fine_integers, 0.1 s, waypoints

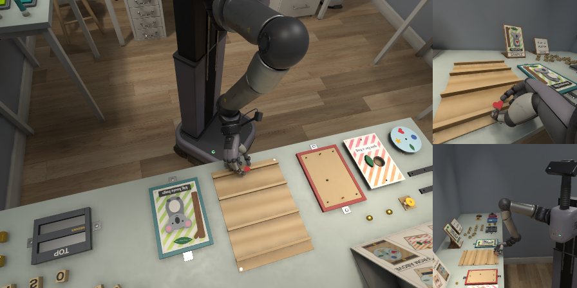R 311 -402 824, 67 1 -74, 4 -100 2, 14, tips 13 21 105, 13 58 105, 5 37 62, -8 34 56. Base. Camera 357 -728 1526, -21 43 -88, 86 51 5
31091,-40207,82410,29268,687,11206,1413,1296,2051,10461,1288,5780,10547,535,3669,6247,-849,3375,5554,0,0,0

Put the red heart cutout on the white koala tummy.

31088,-40240,82157,29275,685,11206,712,1314,2477,10460,1311,5344,10541,537,3669,6147,-849,3376,5469,1,0,11
